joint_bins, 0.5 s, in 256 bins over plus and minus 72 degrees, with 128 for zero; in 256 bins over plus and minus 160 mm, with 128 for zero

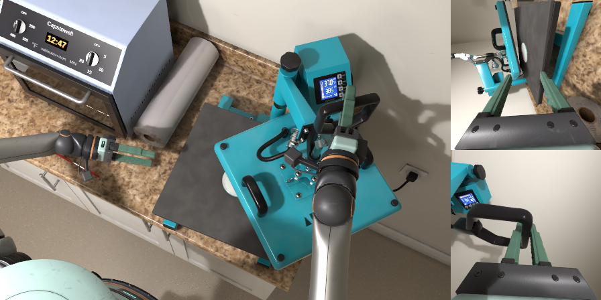R joints 155 40 -128 71 -70 33 -73, 618 -275 665, 97 21 -10, 10 4 99, 16. L joints 118 61 -143 106 -154 -33 -34, 481 143 202, 35 -90 -27, -7 26 -96, 62. Torso joints 429. Camera 97 -259 1457, 37 16 -92, 44 -90 2

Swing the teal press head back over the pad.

130 112 150 143 88 168 183 0 129 128 128 128 128 128 128 197 127
